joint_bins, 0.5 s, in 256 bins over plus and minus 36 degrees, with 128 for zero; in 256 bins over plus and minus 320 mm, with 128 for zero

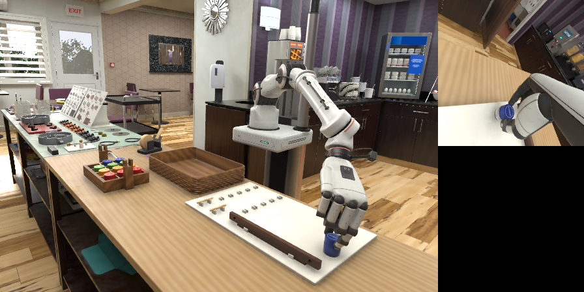R joints -53 68 45 -35 39 10, 614 665 843, 14 -15 -98, 69 72 -1, 21, tips 21 37 177, 22 98 179, 9 62 105, -14 57 94, -30 55 84. Torso joints 545. Base. Camera 1314 938 1248, -68 -69 -25, -72 70 3

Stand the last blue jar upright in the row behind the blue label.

128 124 129 129 131 125 8 128 134 127 129 123 127 128 128 124 128 128 125 128 129 126 128 128 128 128
